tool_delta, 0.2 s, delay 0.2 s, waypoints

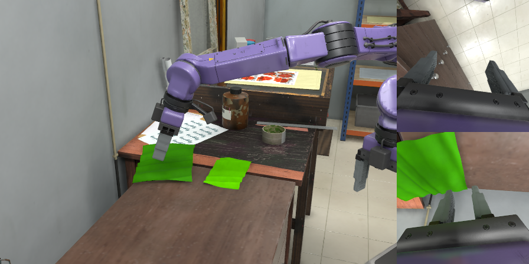R -101 455 928, -34 94 0, -2 0 -100, 35. L 368 462 725, 0 100 0, 58 0 -82, 94. Camera 545, -1 40 92, 100 1 0

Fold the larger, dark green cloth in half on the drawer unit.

R514499538501500500500 L500500539500500500500
